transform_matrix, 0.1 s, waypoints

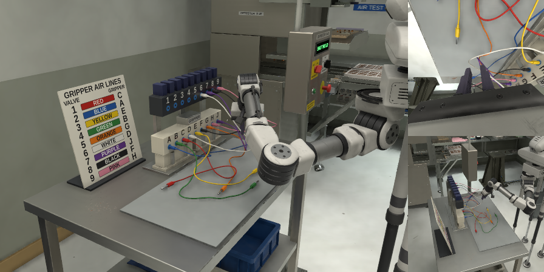R 657 -126 162, 9 -43 -90, 98 18 1, 20. Base. Camera 346 1189 652, 32 -88 -35, -94 -34 0
matrix: -0.156 0.984 0.088 0.657 0.884 0.179 -0.432 -0.126 -0.440 0.010 -0.898 0.162; gripper: 0.020
base: 0.000 0.000 0.000

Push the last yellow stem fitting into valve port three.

matrix: 0.093 0.995 -0.036 0.633 0.897 -0.100 -0.431 -0.112 -0.433 0.008 -0.901 0.101; gripper: 0.017
base: 0.000 -0.001 0.000
